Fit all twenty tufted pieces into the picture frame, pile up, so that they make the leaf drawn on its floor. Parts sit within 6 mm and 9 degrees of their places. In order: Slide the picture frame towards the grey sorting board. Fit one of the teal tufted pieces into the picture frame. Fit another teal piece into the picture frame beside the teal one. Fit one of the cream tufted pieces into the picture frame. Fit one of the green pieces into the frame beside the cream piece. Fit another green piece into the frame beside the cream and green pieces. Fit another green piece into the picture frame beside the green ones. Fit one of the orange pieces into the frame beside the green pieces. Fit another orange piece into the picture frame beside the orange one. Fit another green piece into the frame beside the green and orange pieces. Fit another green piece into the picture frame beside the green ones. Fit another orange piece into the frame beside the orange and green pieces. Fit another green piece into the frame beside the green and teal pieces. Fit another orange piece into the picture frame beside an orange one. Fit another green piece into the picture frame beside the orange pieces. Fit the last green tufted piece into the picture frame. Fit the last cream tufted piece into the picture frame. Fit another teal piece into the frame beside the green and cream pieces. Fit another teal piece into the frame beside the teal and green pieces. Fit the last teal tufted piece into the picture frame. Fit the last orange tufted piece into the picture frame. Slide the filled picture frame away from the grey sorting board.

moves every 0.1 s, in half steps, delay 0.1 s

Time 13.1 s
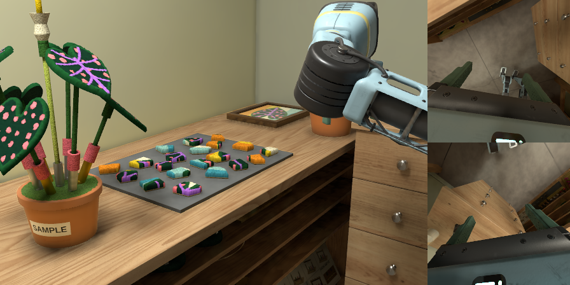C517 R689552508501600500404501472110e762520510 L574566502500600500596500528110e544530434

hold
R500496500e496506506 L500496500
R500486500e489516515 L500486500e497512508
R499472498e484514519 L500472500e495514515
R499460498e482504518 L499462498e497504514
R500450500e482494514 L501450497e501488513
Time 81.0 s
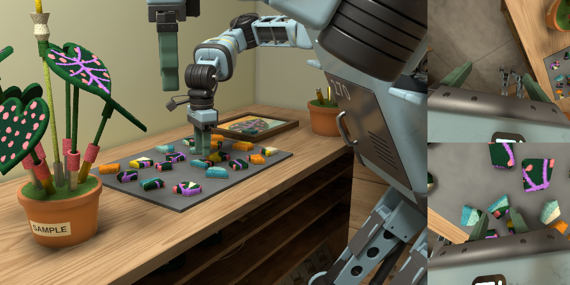C517 R491604569500600501461500592050e527523632 L483527413500600500488500599110e541506376

hold
hold
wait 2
R500514500500496500500
R501528497500494500500
R501536497500494500500
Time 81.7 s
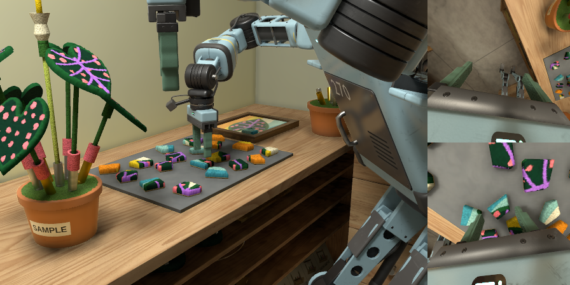C517 R491604569500600500461500592068e527523632 L483527413500600500488500599110e541506376

R500532500
R500526500500500500500
R500516500
hold
R500502500
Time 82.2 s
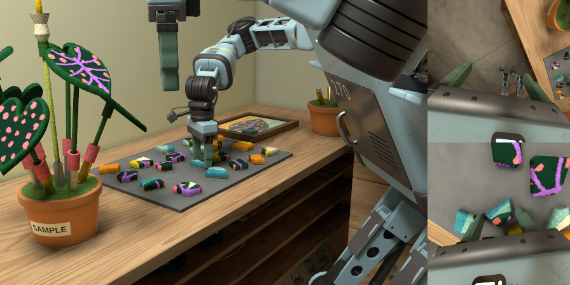C517 R491612569500600501458500591068e526526630 L483527413500600500488500599110e541506376

R500500500500500500479
hold
hold
hold
hold
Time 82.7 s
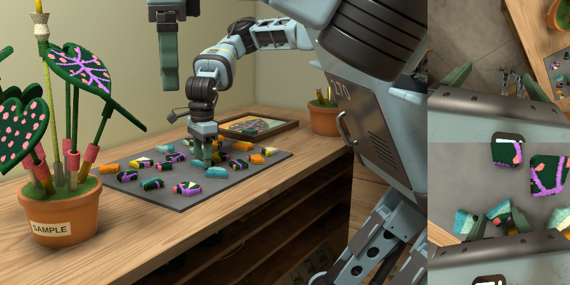C517 R491613569500600501458500591055e526526630 L483527413500600500488500599110e541506376

hold
R500494500500500500490
R500484500
R500474500
R503474501
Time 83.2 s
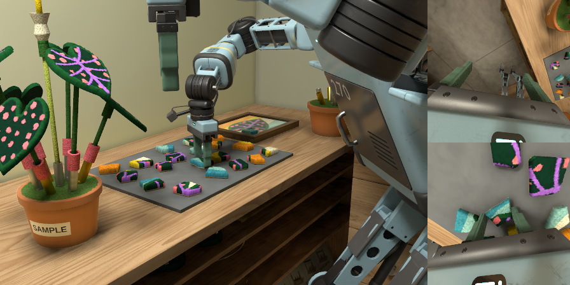C517 R491611569500600501458500591054e526526631 L483527413500600500488500599110e541506376

R498472501
R500484500
hold
R500500500500500500503
R500500500
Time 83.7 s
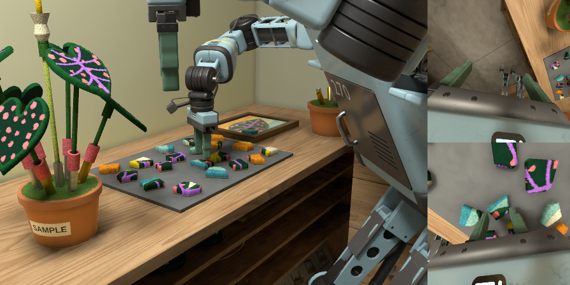C517 R491606569500600501458500591045e527524631 L483527413500600500488500599110e541506376

R500496500
R500492500
R500492500
hold
hold
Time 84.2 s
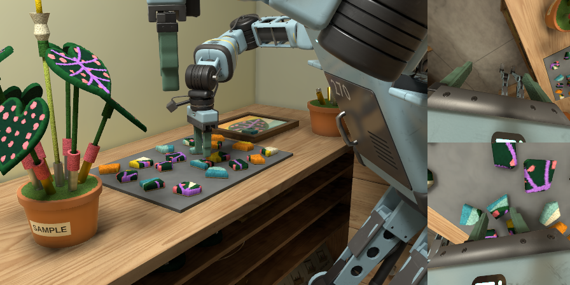C517 R491604569500600500458500591048e527524632 L483527413500600500488500599110e541506376

R498500501500512500505
R498500501500524500500
R500500500500538500500
R500500500500548500500
R500500500499552498500
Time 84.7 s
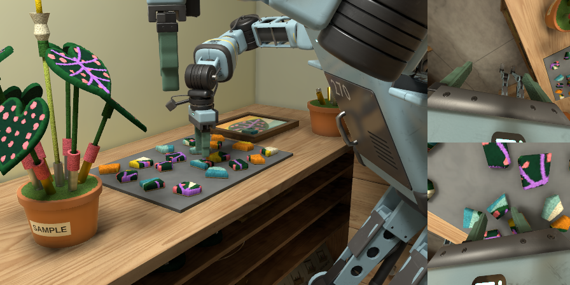C517 R491604569500600501474500597053e528524632 L483527413500600500488500599110e541506376

R500498500500552500500
R501498502500552500500e500496500
R501500502498550501500
R498500501498552501500
R498500501500552500500
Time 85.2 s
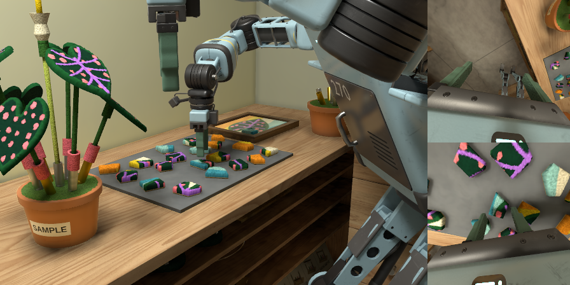C517 R491604570500600500522500598053e528524632 L483528413500600500488500599110e541506376

R499498503500550500500
R501500502500546500500
R500500500500536500500
R500500500500526500500
R500500500500514500500
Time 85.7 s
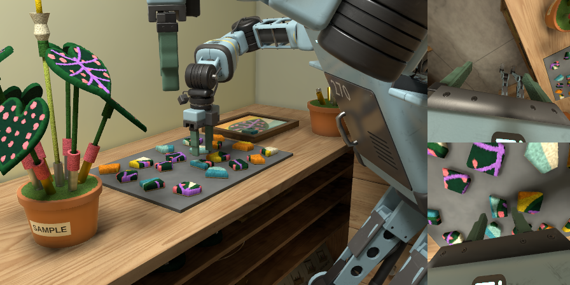C517 R491604570500600500561500580053e529526633 L483527413500600500488500599110e541506376

hold
hold
R500514500
R502530499501500497500e491504493
R502538499
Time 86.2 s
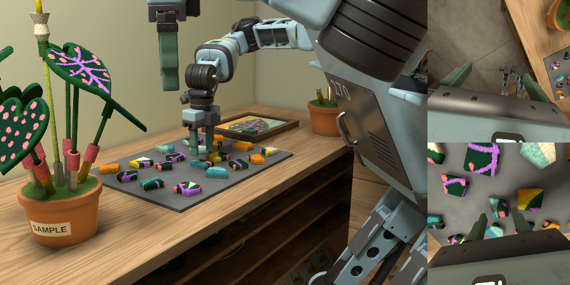C517 R491605570500600500566500576053e529526632 L483527413500600500488500599110e541506376

R500534500
R500526500
R500516500
hold
R500502500
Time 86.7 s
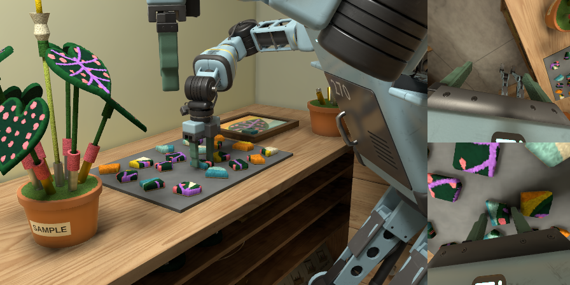C517 R491613570501600501566499575053e527528631 L483527413500600500488500599110e541506376

hold
R500500500500500500480
hold
hold
hold
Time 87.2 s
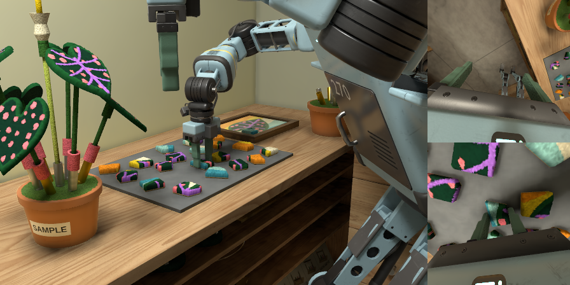C517 R491613570501600501566499575040e527529631 L483527413500600500488500599110e541506376

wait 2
R500500500500500500490
hold
R500496500
R500488500
R500478500
R500470500
R500470500
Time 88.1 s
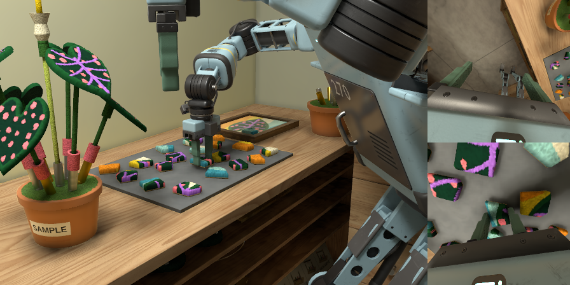C517 R491611570501600501566499575040e527528631 L483527413500600500488500599110e541506376

R500476500
R500484500
hold
hold
R500500500
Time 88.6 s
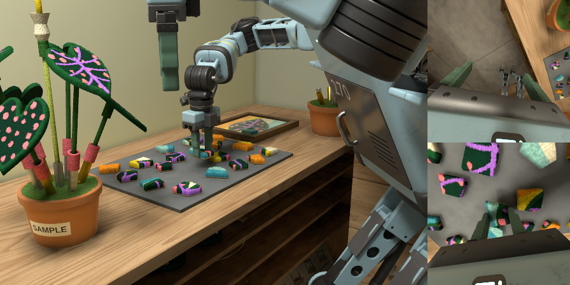C517 R491605570501600501566499575040e528526632 L483527413500600500488500599110e541506376

hold
R504496505500494500500
R511492517500484500500
R521486535500472500500
R531484554500460500500
R541480574501454502500
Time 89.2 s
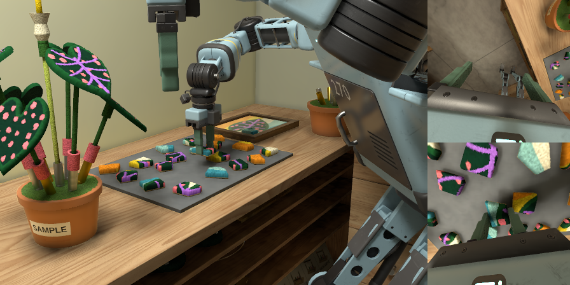C517 R493603574501600501557499582040e532525635 L482527413500600500488500599110e541506376

R552480591501452502500
R558482601500452500500
R561486603500452500500
R561488603502452499500
R559492603502450499500e630504512 Le499500498
